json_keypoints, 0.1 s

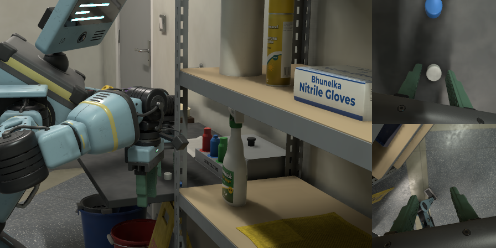R 342 -428 135, 1 -1 -100, -42 -91 0, 55. L 470 96 21, 0 -22 -97, -100 0 -1, 42. Base. Camera 197 -1641 576, 18 96 -22, 98 -19 1
{"right": {"points": [341.5, -427.5, 255.0, 358.1, -394.3, 134.9, 326.5, -462.0, 135.1]}, "left": {"points": [469.7, 122.9, 137.8, 439.4, 96.0, 20.7, 501.1, 95.9, 21.0]}, "base": [0.0, 0.0, 0.000]}

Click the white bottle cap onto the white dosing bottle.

{"right": {"points": [341.4, -427.3, 255.1, 357.9, -394.1, 135.0, 326.4, -461.8, 135.2]}, "left": {"points": [469.4, 122.9, 134.5, 439.4, 96.0, 17.3, 501.1, 96.0, 17.8]}}
